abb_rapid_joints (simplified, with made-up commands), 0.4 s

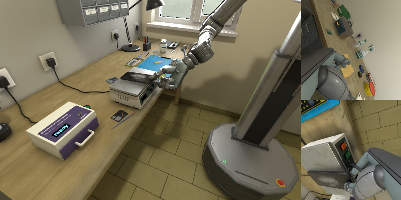R joints -25 31 115 -16 -65 -111, 358 -640 108, 61 -79 -6, -4 5 -100, 0, tips 19 44 147, 20 63 149, 8 53 75, -12 51 66, -26 50 61. L joints -5 14 109 3 -24 113, 630 332 223, 82 -57 -3, -54 -80 27, 114, tips 18 13 147, 25 -124 148, 5 -124 149, -15 -125 145, -33 -123 122. Torso joints 847. Camera 920 -393 456, -73 -33 -60, -43 90 2
T_ROB_R: MoveAbsJ [-24.5,30.7,115.1,-15.9,-64.9,-111.2], v10, fine, tool0;
T_ROB_R: g_MoveTo 0.0;
T_ROB_R: Set_thumb [18.6,43.5,147.1];
T_ROB_R: Set_index [19.6,62.7,149.0];
T_ROB_R: Set_middle [7.7,53.2,74.7];
T_ROB_R: Set_ring [-11.9,51.4,66.3];
T_ROB_R: Set_little [-26.2,49.6,60.6];
T_ROB_L: MoveAbsJ [-5.3,14.1,108.7,3.1,-24.3,113.1], v10, fine, tool0;
T_ROB_L: g_MoveTo 114.2;
T_ROB_L: Set_thumb [17.9,12.6,147.0];
T_ROB_L: Set_index [25.1,-124.1,148.4];
T_ROB_L: Set_middle [4.7,-124.5,149.1];
T_ROB_L: Set_ring [-14.9,-125.3,144.7];
T_ROB_L: Set_little [-33.4,-122.9,122.4];
Set_torso [847.5];

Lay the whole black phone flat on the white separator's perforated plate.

T_ROB_R: MoveAbsJ [-24.1,31.0,114.1,-13.6,-65.1,-111.7], v30, fine, tool0;
T_ROB_R: Set_thumb [21.0,79.6,130.1];
T_ROB_R: Set_index [27.7,24.9,126.9];
T_ROB_R: Set_middle [7.7,53.1,75.3];
T_ROB_R: Set_ring [-12.1,51.8,65.9];
T_ROB_R: Set_little [-25.3,48.8,61.1];
